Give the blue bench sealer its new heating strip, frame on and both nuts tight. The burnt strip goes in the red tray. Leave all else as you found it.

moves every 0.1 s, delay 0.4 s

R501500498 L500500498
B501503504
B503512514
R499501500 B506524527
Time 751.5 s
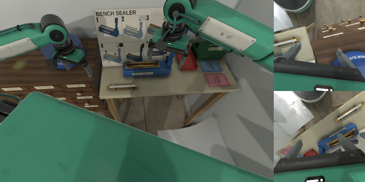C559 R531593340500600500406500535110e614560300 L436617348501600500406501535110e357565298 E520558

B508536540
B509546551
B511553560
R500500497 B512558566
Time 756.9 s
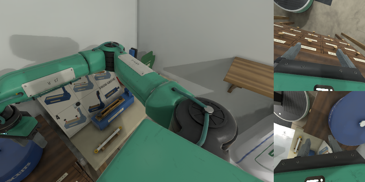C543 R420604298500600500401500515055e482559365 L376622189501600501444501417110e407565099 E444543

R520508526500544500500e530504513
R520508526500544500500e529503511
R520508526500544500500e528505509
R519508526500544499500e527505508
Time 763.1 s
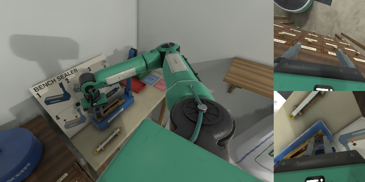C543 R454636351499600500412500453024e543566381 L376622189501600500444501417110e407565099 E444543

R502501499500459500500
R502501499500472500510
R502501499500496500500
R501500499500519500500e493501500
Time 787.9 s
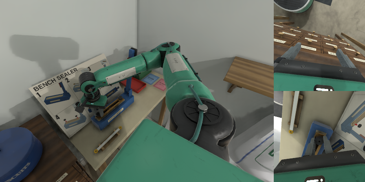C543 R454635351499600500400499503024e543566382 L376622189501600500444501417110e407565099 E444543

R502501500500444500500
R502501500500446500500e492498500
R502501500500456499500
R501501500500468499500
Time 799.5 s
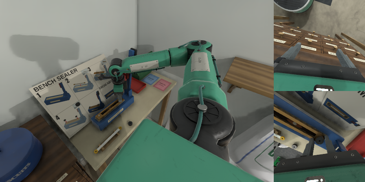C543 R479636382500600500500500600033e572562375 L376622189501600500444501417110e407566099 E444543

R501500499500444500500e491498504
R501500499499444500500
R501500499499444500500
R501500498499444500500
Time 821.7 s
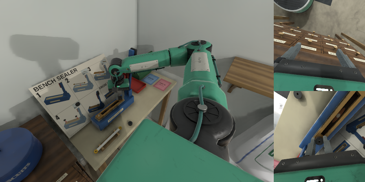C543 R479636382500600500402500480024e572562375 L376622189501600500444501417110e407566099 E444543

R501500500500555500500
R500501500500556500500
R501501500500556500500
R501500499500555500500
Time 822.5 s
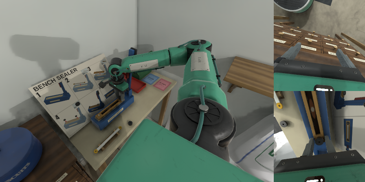C543 R479636382500600500431500572034e572561376 L376621189501600500444501417110e407566099 E444543

R501500499500506500500
R501500499500481500500
R501500499500462500500
R501500499500450500494
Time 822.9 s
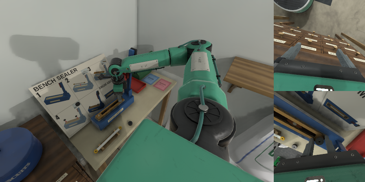C543 R479636382500600500500500600034e572561376 L376622189501600500444501417110e407566099 E444543

R501500499500445500500e491497504
R501500499499444500500
R501500499499444500500
R501500499500444500500
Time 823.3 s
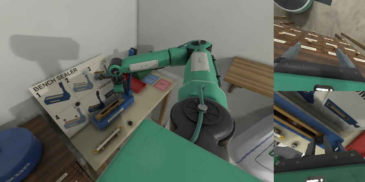C543 R479636382500600500491500600024e572562375 L376622189501600500444501417110e407566099 E444543

R501500499499444500500
R501500499499446500500
R501500499500456500500
R501500499500470500510
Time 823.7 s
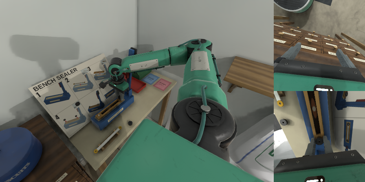C543 R479635382500600500415500553024e572561376 L376621189501600500444501417110e407565099 E444543

R501500499500494500509
R501501500500518500500
R501501500500538500500
R500500499500550500500e492500503
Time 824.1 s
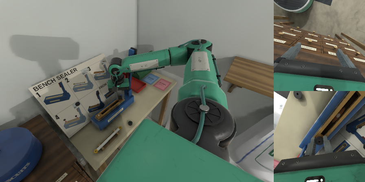C543 R479635382500600500402500480024e572561375 L376621189501600500444501417110e407565099 E444543

R500500499500555500500
R501500500501556500500
R501500500501556500500
R501500499500556500500e493501503
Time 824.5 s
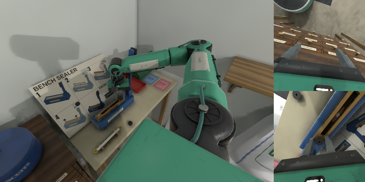C543 R479635382500600500400500498033e572561375 L376621189501600500444501417110e407566099 E444543

R501500499500556500500
R501500499501554500500
R501500499501544500500
R501500500500530500486
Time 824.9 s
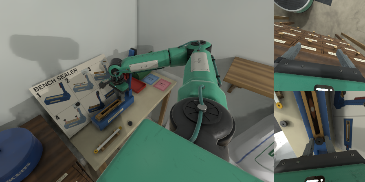C543 R479636382500600500431500573033e572562376 L376622189501600500444501417110e407566099 E444543

R501500500500505500500
R501501499500482500500e493499503
R501500499500462500500
R501501499500450500500
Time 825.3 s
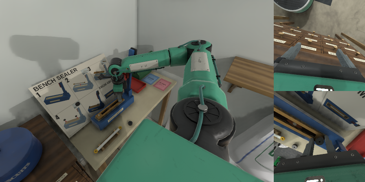C543 R479635382500600500501500600033e572562376 L376621189501600500444501417110e407566099 E444543

R501501499500445500494
R501501499499444500500
R501501499499443500500e493500503
R501501499499444500500
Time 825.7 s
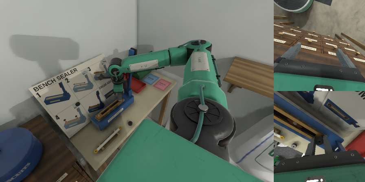C543 R479636382500600500491500600024e572561376 L376622189501600500444501417110e407566099 E444543

R501501499499445500500
R501501499499446500500
R501501499499456500500
R501501499499468500500e491497504
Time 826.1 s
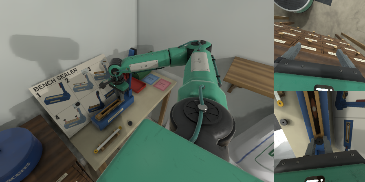C543 R479636382500600500415500553024e572561376 L376622189501600500444501417110e407566099 E444543

R501501499500482500500
hold
hold
R500501499500512500510
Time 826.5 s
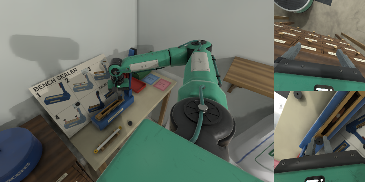C543 R479636382500600500402500480024e572562375 L376622189501600500444501417110e407566099 E444543

R500501499500526500500
R501501500500540500500
R501500500500550500500
R501500500500555500500
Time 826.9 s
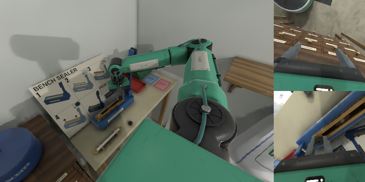C543 R479635382500600500407500464024e572560376 L376621189501600500444501417110e407566099 E444543

R501500499501556500500
R501500499501556500500
R501500499500556500500
R501500500500556500500e492500503
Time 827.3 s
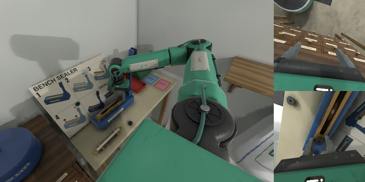C543 R479636382500600500402500518034e572561376 L376621189501600500444501417110e407566099 E444543

R501500500501554500500
R500500499501544500500
R501500499500530500486
R501500499500505500500
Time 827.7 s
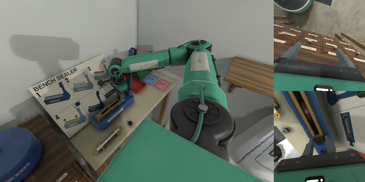C543 R479636382500600500448500585034e572562376 L376622189501600500444501417110e407566099 E444543

R501500499500482500500
R501500499500462500500
R501500499500450500494
R501500499500445500500e493499503
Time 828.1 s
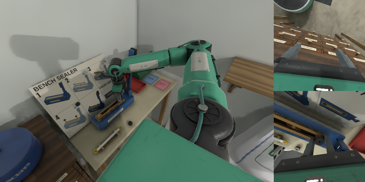C543 R479636382500600500506500600032e572562376 L376622189501600500444501417110e407566099 E444543

R501500499499444500500
R501500500499444500500
R501500500499444501500
R501500500499444500500
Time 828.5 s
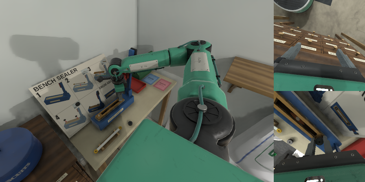C543 R479636382500600500462500593024e572562376 L376622189501600500444501417110e407566099 E444543

R501500500500446500500e491498504
R501500500500455500500
R501500500500470500510
R500500500500494500500
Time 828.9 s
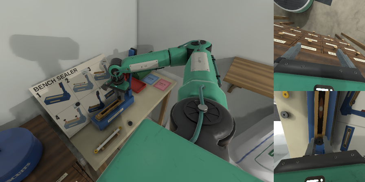C543 R479636382500600500410500544024e572562376 L376622189501600500444501417110e407566099 E444543

R501501499500518500500
R501501499500538500500
R501500499501550500500
R501500500501555500500
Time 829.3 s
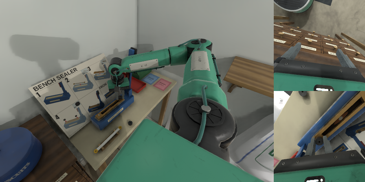C543 R479635382500600500403500474024e572560376 L376621189501600500444501417110e407566099 E444543

R501500499500556500500
R501500499500556500500e492500503
R501500500501556500500
R501500500501556500500
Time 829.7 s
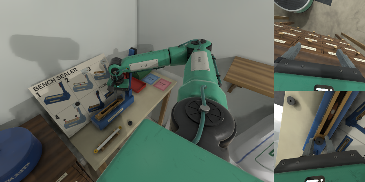C543 R479635382500600500402500518034e572561376 L376621189501600500444501417110e407566099 E444543

R501501499500555500500
R501500499500544500500
R501500499501530500485
R501500499501506500500
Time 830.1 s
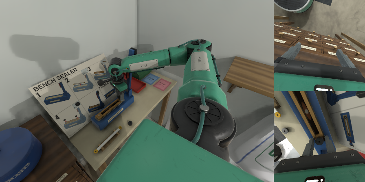C543 R479635382500600500447500585034e572561376 L376622189501600500444501417110e407566099 E444543

R501500499500482500500
R501500499499462500500e493499503
R501500499499450500500
R501500499500444500494
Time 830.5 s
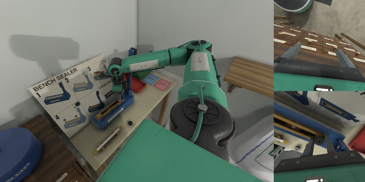C543 R479636382500600500510500600032e572562375 L376622189501600500444501417110e407566099 E444543

R501500499499443500500
R501500500499444500500
R500501499499445501500e493499503
R501500499500445501500
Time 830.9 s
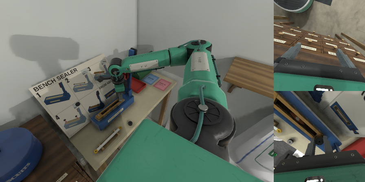C543 R479636382500600500463500593024e572562376 L376622189501600500444501417110e407566099 E444543

R501500499500446500500
R501501500500455500500
R500501499500468500500
R501500499500483500500
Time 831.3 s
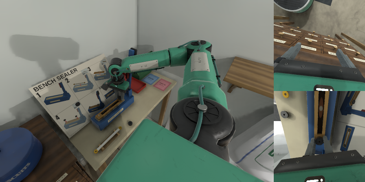C543 R479636382500600500406500534024e572562376 L376622189501600500444501417110e407566099 E444543

R501500499500494500500
hold
hold
hold
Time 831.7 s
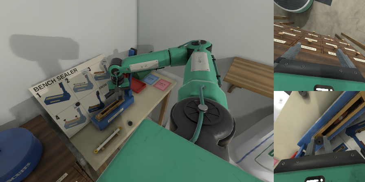C543 R479636382500600500405500469024e572562376 L376622189501600500444501417110e407566099 E444543

R501499499
R501497499
R501496500
R501495500
R501496499
R501496499
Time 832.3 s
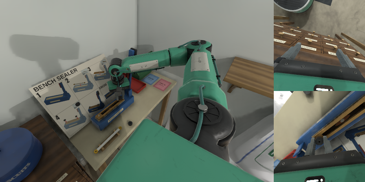C543 R479636382500600500407500464024e572562375 L376622189501600500444501417110e407566099 E444543

hold
hold
hold
R504495496500501500500
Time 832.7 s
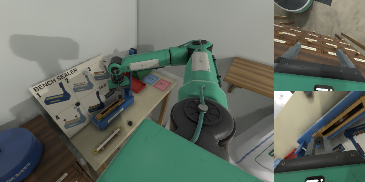C543 R479634382500600500407500464024e572561375 L376622189501600500444501417110e407566099 E444543

R510491490500502500500
R521493478500505500500
R531498470500509500500
R539500474500513500500
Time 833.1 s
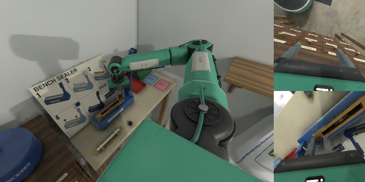C543 R479633382500600500407500464024e573561375 L376622189501600500444501417110e407566099 E444543

R542500483499516500500
R540500492499518500500
R537503498500518499500e526498484
R533515500500517499500e519501486 Le498519504
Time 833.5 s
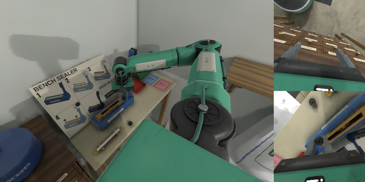C543 R487631373500600501404500472024e581560372 L376622189501600500444501417110e407566099 E444543

R527528501500516500500
R516538501500511500500
R508544500500506500500
R502535499500503500500
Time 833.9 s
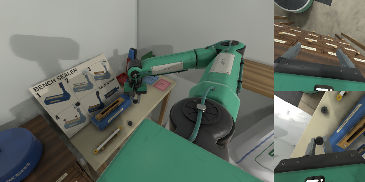C543 R504631369500600500400500497024e597557362 L376622189501600500444501417110e406566099 E444543

R501524499
R501516499
R501511499
R500506499
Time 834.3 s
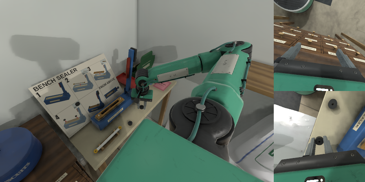C543 R511646370500600500401500514024e599557360 L376621189501600500444501417110e406566099 E444543

hold
hold
hold
R501500500501500500516
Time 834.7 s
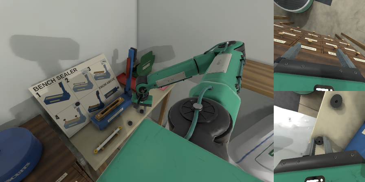C543 R511654370500600499401500516024e596558363 L376621189501600500444501417110e406566099 E444543

hold
R501501499
hold
hold
hold
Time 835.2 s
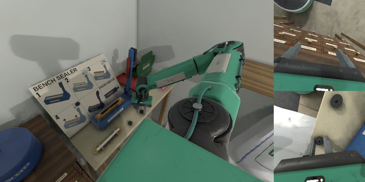C543 R511654370500600500401500516025e596558363 L376621189501600500444501417110e406566099 E444543

R501492499
R501483500
R501472500500501500500
R501464500500502500504
R500457500500502500500
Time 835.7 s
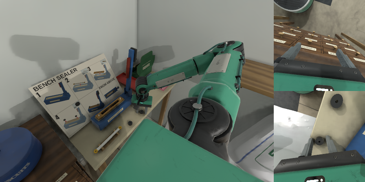C543 R511654370500600500401500516040e596558363 L376621189501600500444501417110e406566099 E444543

R499454499500503500504e505503497
R491455498500505500500
R481460498500508500500
R467473496500511500500
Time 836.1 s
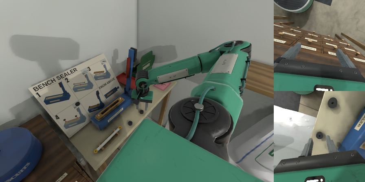C543 R511643370500600500401500517041e600556360 L376621189501600500444501417110e406566099 E444543

R457486494500513500500
R452495493500514500500e445504535
R451499494500515500500e442502533
R451501493500515500500e441502529
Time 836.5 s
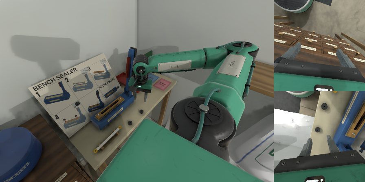C543 R507623369500600500403500524045e601556359 L376621189500600500444501417110e406566099 E444543

R453501493500514501500e442502523
R456500494500513501500e447502518
R462501495500511501500e453501514
R475505496501507500500e466502509
